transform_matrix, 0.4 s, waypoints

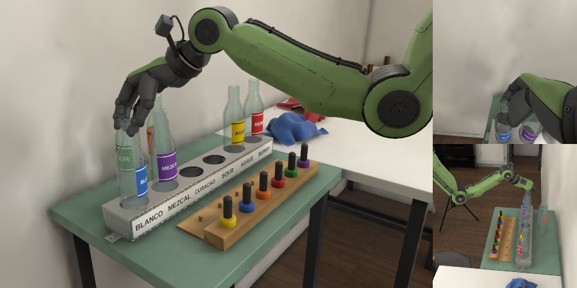R 654 -136 1024, 30 43 -85, 82 -57 0, 22, tips 15 27 124, 21 63 125, 4 65 124, -13 60 122. Base. Camera 330 396 1237, 27 -88 -38, -96 -29 -1
matrix: 0.486 0.822 0.297 0.654 0.702 -0.569 0.427 -0.136 0.520 0.001 -0.854 1.024; gripper: 0.022; thumb: 0.015 0.027 0.124; index: 0.021 0.063 0.125; middle: 0.004 0.065 0.124; ring: -0.013 0.060 0.122
base: 0.000 0.000 0.000

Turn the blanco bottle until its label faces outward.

matrix: 0.165 0.986 0.035 0.656 0.973 -0.168 0.158 -0.134 0.161 0.009 -0.987 1.022; gripper: 0.030; thumb: 0.015 0.024 0.124; index: 0.021 0.067 0.125; middle: 0.004 0.068 0.124; ring: -0.013 0.065 0.122
